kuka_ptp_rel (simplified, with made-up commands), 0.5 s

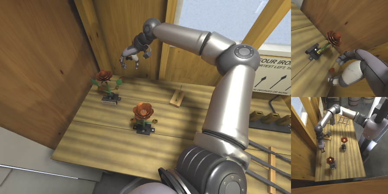R joints 127 56 53 84 -50 -55 -33, 558 -218 1063, 0 0 -100, 67 74 0, 42, tips 13 12 104, 20 67 106, 5 67 105, -8 33 55. Torso joints 778. Base. Head -31 53. Camera 115 -40 1443, 52 -31 -80, -51 -86 0

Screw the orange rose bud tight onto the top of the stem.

PTP_REL {A1 -8.43, A2 -9.15, A3 0.87, A4 -13.22, A5 3.65, A6 3.81, A7 -1.06}
GRIP(42.4)
